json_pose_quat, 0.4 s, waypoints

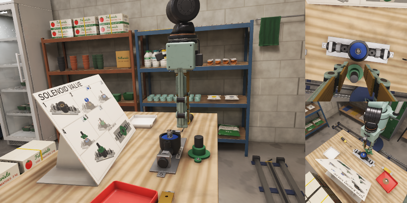R 622 247 133, 2 0 -100, 0 -100 0, 46. Camera 520 949 362, 27 -93 -23, -96 -27 -6
{"arm": {"position": [0.622, 0.247, 0.133], "rotation": [0.002, -1.000, 0.000, -0.008], "gripper": 0.046}}

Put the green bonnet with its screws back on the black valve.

{"arm": {"position": [0.575, 0.247, 0.121], "rotation": [0.001, -1.000, 0.000, -0.002]}}
